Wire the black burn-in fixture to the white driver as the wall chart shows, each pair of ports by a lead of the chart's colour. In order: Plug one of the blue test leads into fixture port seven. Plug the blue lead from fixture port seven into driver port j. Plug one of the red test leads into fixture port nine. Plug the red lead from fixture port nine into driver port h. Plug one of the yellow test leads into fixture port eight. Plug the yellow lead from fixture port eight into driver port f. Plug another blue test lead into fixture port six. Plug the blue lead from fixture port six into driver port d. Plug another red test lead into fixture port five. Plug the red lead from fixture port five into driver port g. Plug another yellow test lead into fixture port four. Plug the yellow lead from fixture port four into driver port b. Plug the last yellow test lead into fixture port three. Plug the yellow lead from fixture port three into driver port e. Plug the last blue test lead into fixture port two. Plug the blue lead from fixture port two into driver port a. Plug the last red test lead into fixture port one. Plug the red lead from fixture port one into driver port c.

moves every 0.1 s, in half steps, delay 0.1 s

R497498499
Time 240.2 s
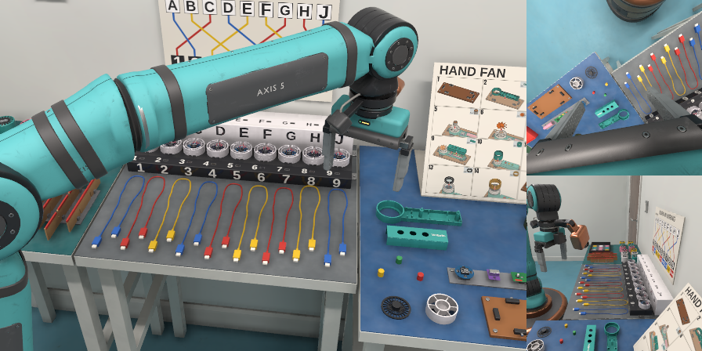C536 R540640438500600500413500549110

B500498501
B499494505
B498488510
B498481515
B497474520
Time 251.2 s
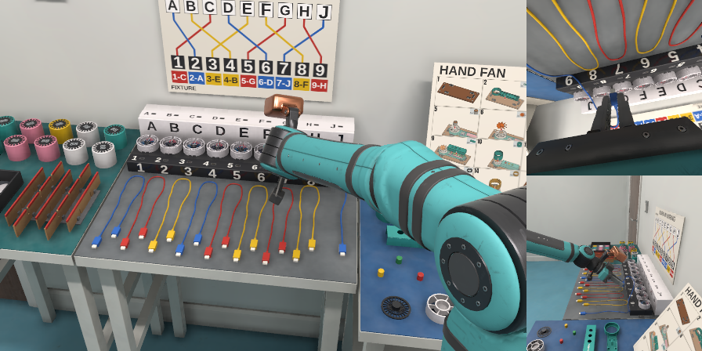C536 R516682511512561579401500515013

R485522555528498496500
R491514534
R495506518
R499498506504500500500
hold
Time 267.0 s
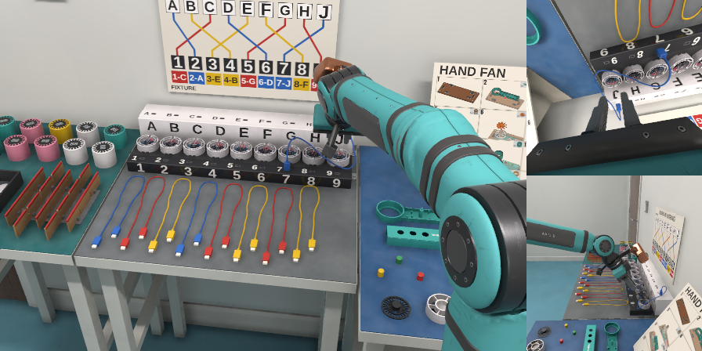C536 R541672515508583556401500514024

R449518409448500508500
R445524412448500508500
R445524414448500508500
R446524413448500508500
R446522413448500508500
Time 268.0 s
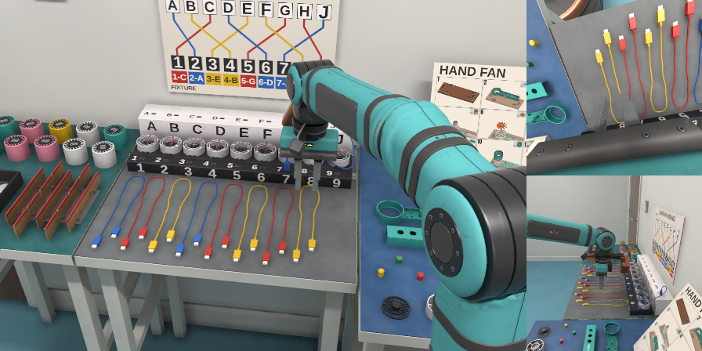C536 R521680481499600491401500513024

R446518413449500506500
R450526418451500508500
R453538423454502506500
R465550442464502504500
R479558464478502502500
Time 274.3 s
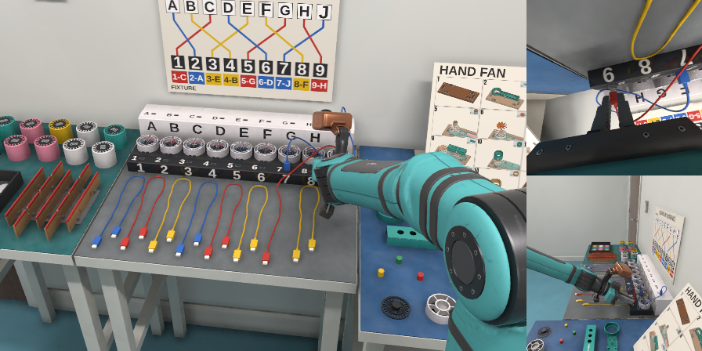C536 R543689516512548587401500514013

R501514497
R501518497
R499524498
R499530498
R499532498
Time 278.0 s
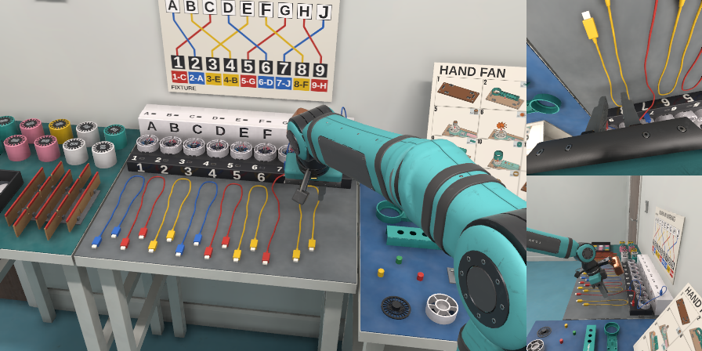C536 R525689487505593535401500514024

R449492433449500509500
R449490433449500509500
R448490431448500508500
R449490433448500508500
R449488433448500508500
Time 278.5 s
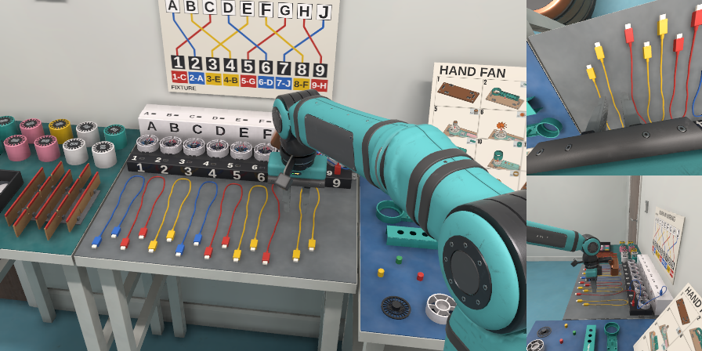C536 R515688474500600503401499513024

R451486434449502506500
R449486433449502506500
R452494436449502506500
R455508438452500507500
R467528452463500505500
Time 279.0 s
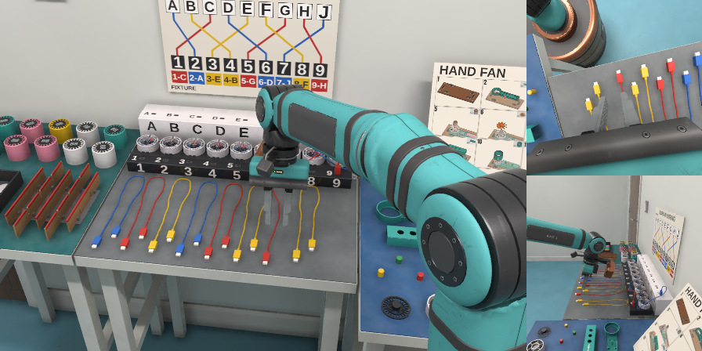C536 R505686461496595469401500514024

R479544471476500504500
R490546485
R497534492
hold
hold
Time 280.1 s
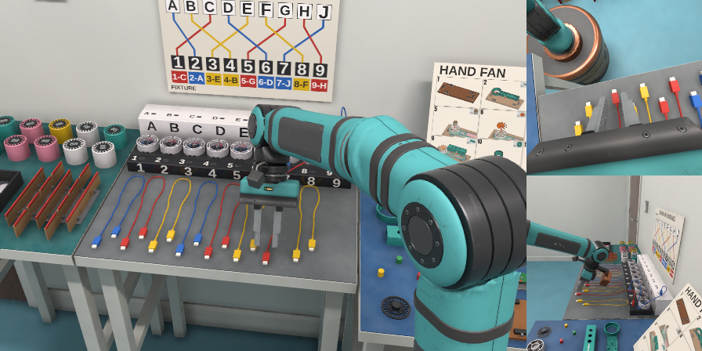C536 R500694455493588454401500514024

R502540499
R502526499
hold
hold
R501500497502500499476
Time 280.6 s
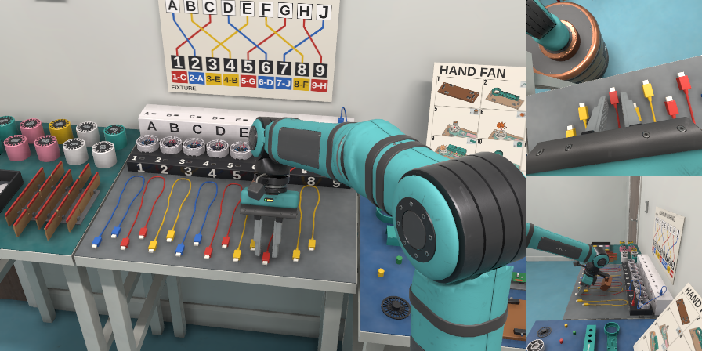C536 R500701455493588453401500514024

R501498497
hold
R501498497500500500500
R500494500
R502474511509500499500
R505452523519500497500
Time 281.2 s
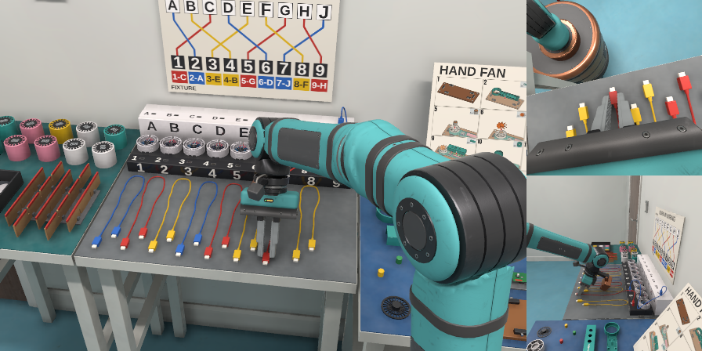C536 R500701455493588454401500514013

R514432543533500496500
R521426565541500493500
R530432583545500492500
R535438594549500492500
R538442599549500492500
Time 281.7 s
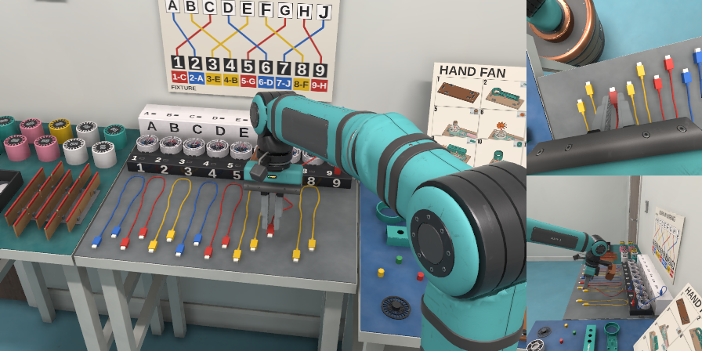C536 R504689465496597474401500515013

R539442601551500491500
R540442603549500492500
R538442604551500491500
R538444604549500492500
R537446602551500491500
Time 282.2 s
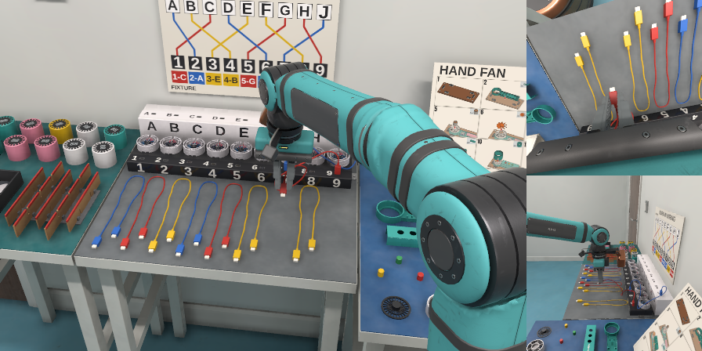C536 R510678485501600507401500515013

R537450602551498491500
R539456601551498491500
R540464603551500491500
R540472603549500492500
R539480601549500492500
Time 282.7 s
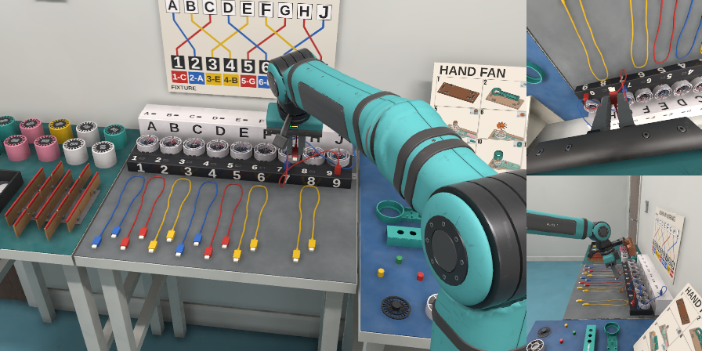C536 R517670506506592539401500514013

R538488599549500492500
R540492598552500492500
R540494598552500492500
R540496598551500491500
R538500597549500492500
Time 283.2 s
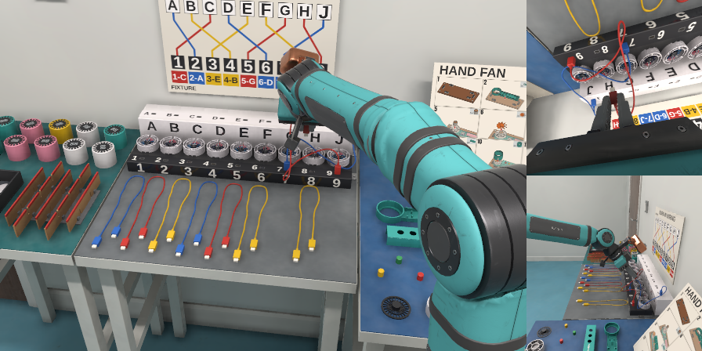C536 R525668525510574567401500515013

R536512596545500492500
R535522594541498493500
R528526584534498494500
R522526567526498495500
R513518542518500498500
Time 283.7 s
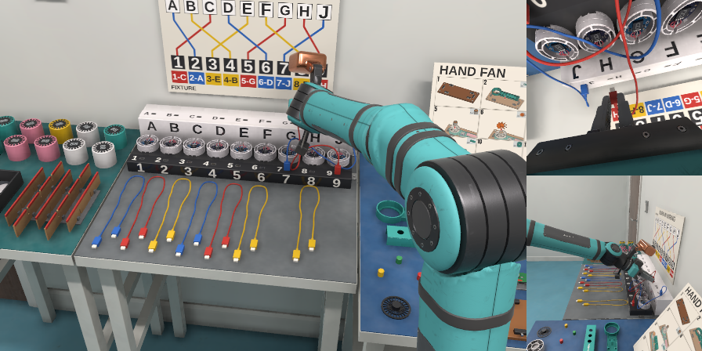C536 R531671544512552584401500514013

hold
R502502506504500500500
hold
hold
hold
R501502497
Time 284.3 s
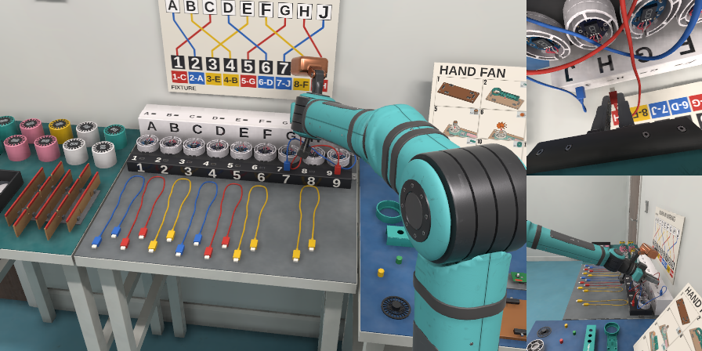C536 R532673548512547587401500514013

R501508497
R501514497
R501516497
R499516498
R499514498
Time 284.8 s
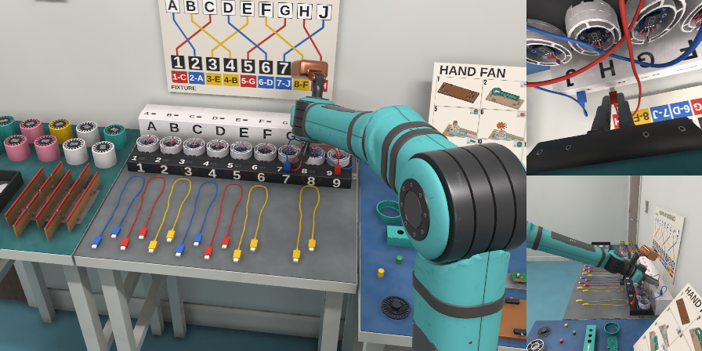C536 R532675548512547587401500514013

R499516498
R499518498
R499524498
R499530498
R502528499
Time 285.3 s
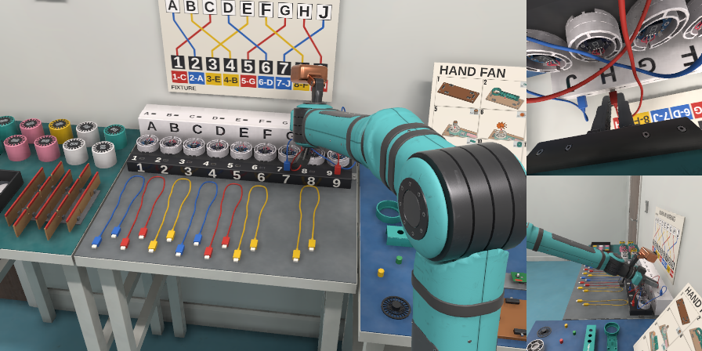C536 R532678548512546588401500514013

hold
hold
hold
R502506499
R502496499
R502492499
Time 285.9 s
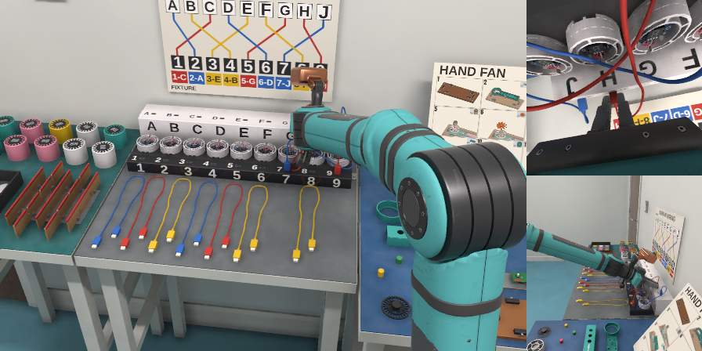C536 R532678548512545588401500514013

hold
hold
hold
hold
R501496497500500500500
hold
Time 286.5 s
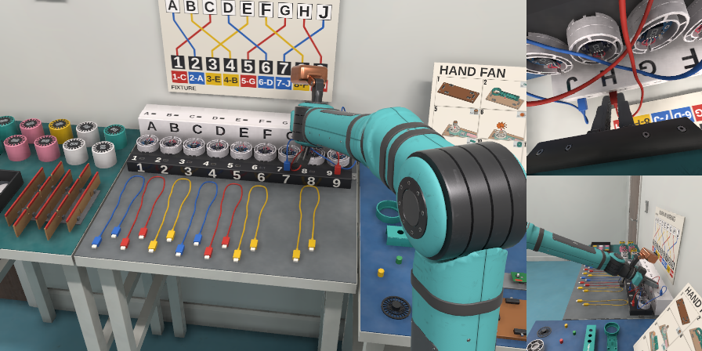C536 R532678548512548587401500514013

hold
hold
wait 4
R501496497500500500511
hold
R499498498
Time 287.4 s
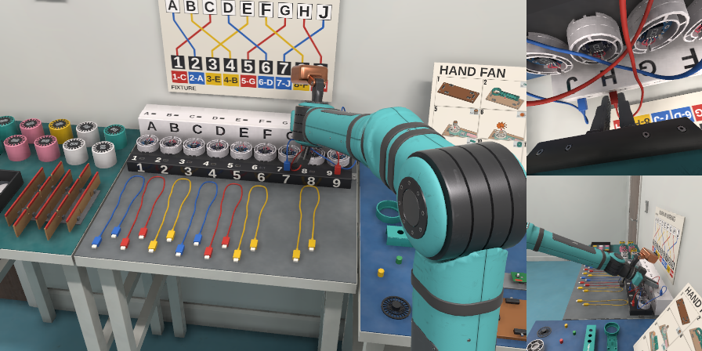C536 R532678548512548587401500514024

hold
R498496494
R497488473491500501500
R494480449481500503500
R489472428470500505500
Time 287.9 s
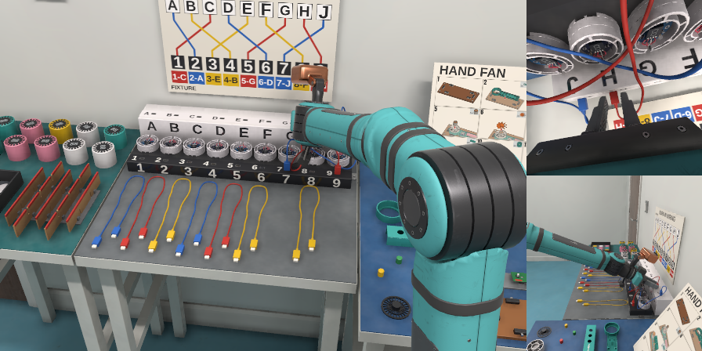C536 R532678548512549586401500514024

R485470414466500506500
R483472404459500507500
R479472394455500508500
R478476385451500508500
R476482385449498509500
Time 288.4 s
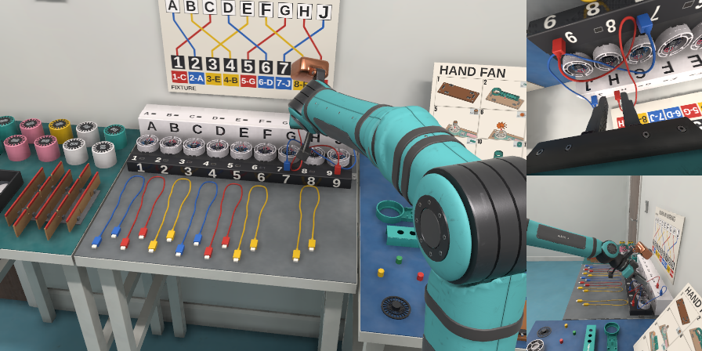C536 R531673532511567573401500515024

R477496386449498509500
R476504392449498509500
R478514395448500508500
R477518398448500508500
R477522398448500508500
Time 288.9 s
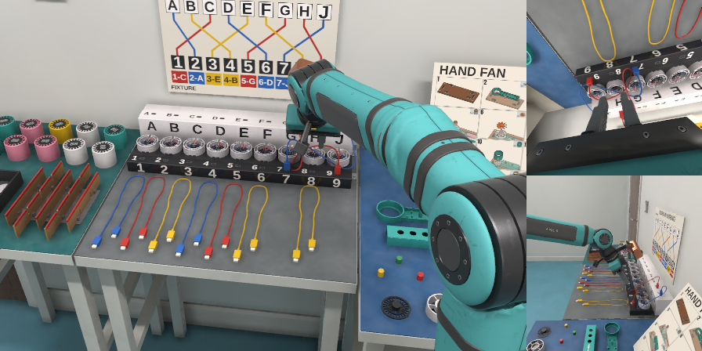C536 R527672511506588547401500514024

R480524399448500508500
R480524399448500508500
R481524400448502508500
R481522400448502508500
R481522400448502508500
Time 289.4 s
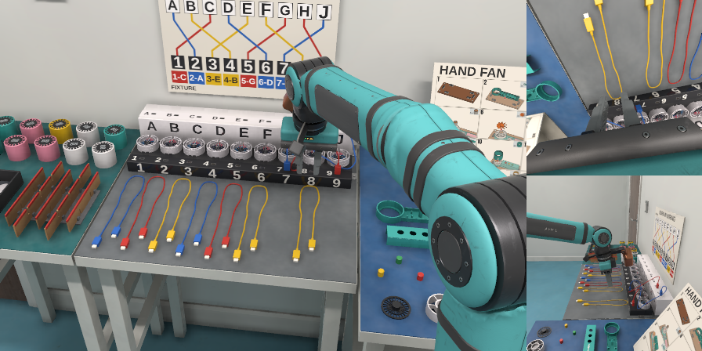C536 R523677492502599515401500513024

R480520399448500508500
R480520399448500508500
R481520400448502508500
R481520400448502508500
R483526407451502508500
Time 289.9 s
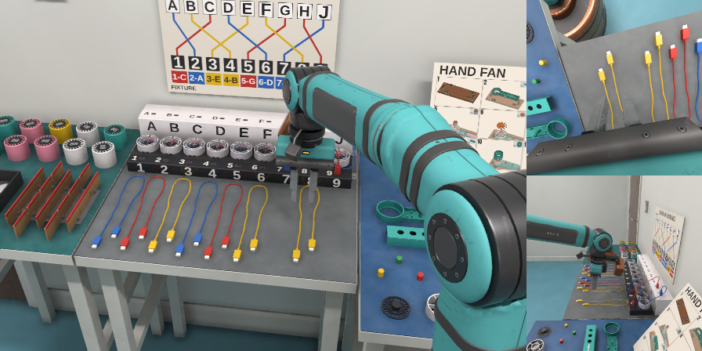C536 R519681472497598481401500513024

R484538413454500506500
R487550432464500504500
R492560458
R497552481
R500532493
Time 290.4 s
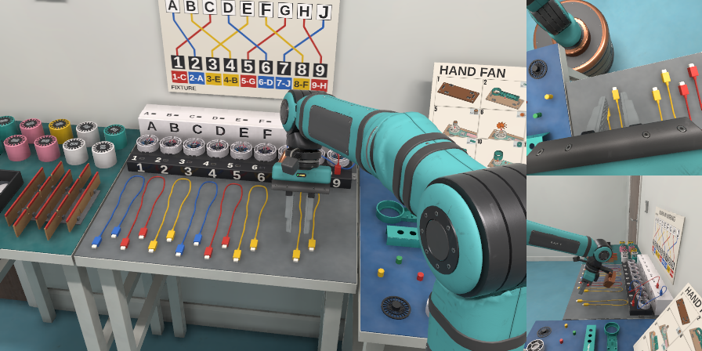C536 R516689457494589455401500514024

hold
hold
hold
R501518497
R501534497
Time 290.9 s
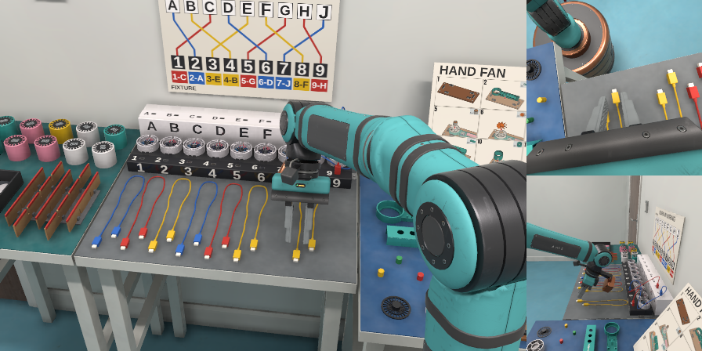C536 R516693456494588454401500514024

R501544497
R501540497
R501526497
hold
hold
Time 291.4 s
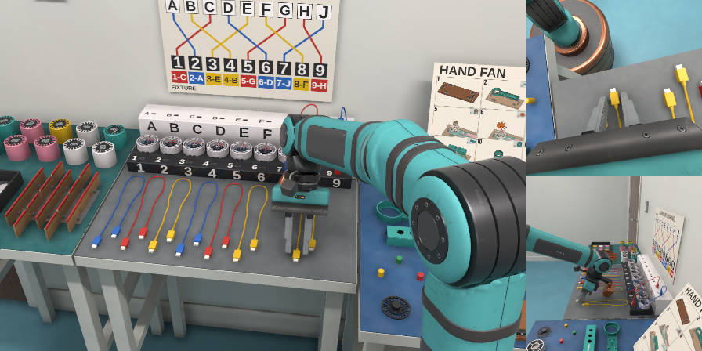C536 R516701456494588453401500514024

R499500498500500500476
hold
hold
hold
R500496500503500501500
R502478506509500499500
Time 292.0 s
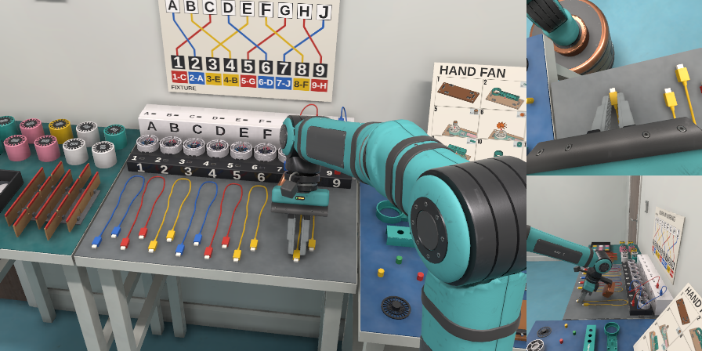C536 R516701456494588453401500514013

R501460513519500497500
R504448528533500496500
R504452540542500495500
R506464553548500493500
R506474561549500492500
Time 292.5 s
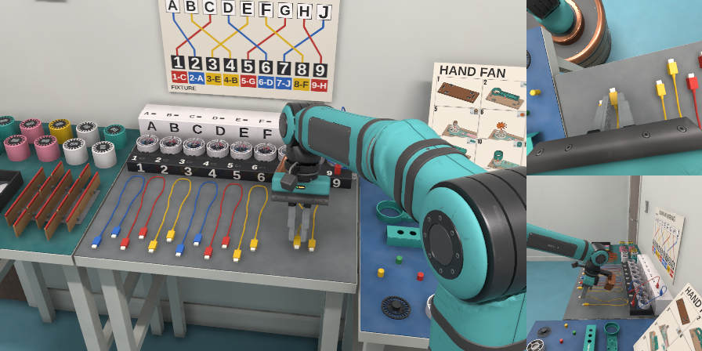C536 R516694461495595469401500514013

R506480565549500492500
R507482567549500492500
R507482567549500492500
R507480567551500491500
R507480567551500491500
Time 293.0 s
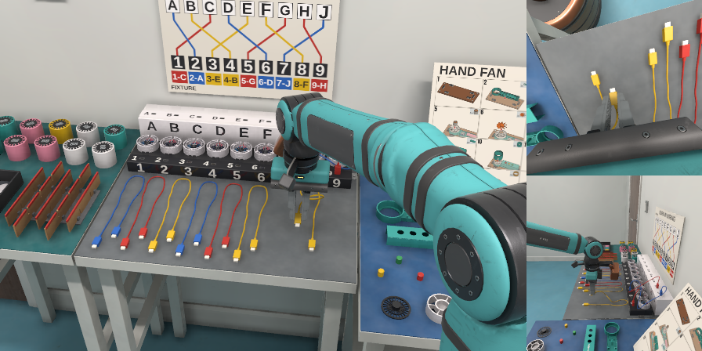C536 R517691474500600500401500514013

R506478565552500492500
R505478566551500494500
R506478568551500494500
R506476568549500492500
R507476567551500491500
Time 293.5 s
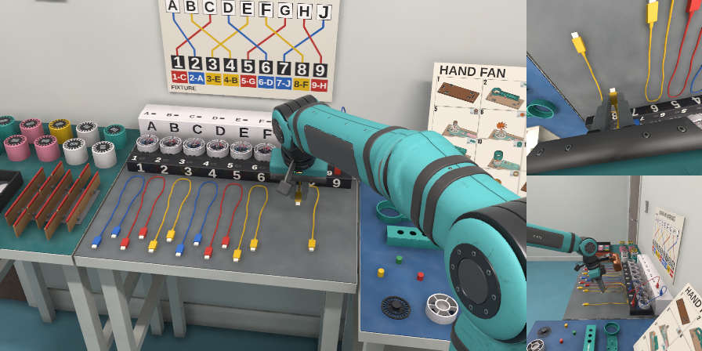C536 R518687487505594533401500514013

R506474565551500491500
R506474565551500491500
R508476564549500492500
R511480565549500492500
R518490565548500493500
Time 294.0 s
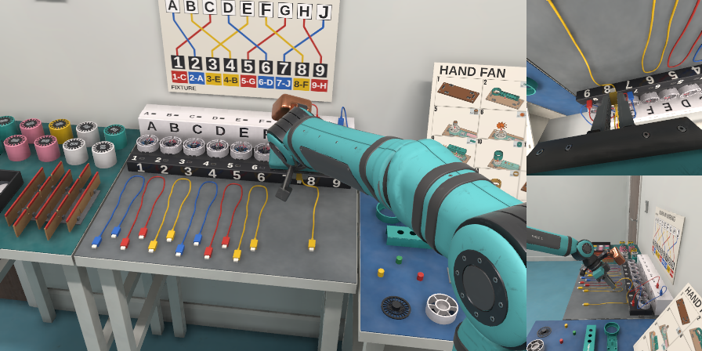C536 R519682500510578562401501515013

R524500563545500492500
R533512562542498495500
R536518560537498495500
R536524553533498496500
R534522545528500496500
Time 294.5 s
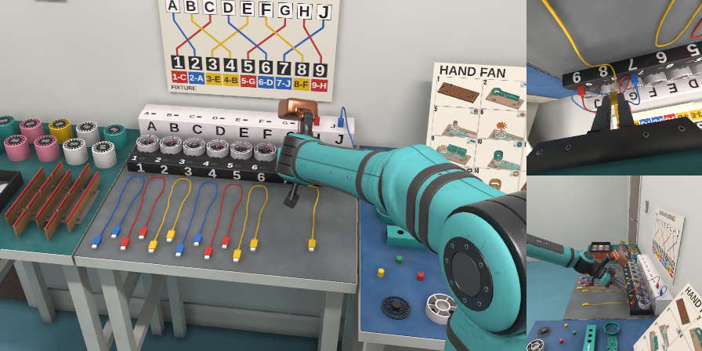C536 R524684513512557582401500514013

R525516531519500497500
hold
hold
hold
hold
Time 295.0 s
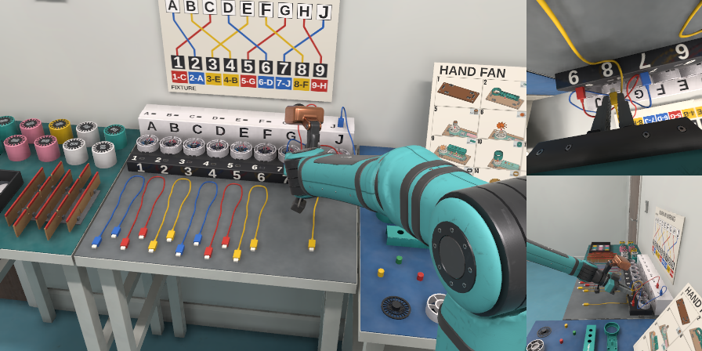C536 R528687518512548587401500514013

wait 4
R500504496501500497500
R498512494
R498518494
R500518496
R501516497
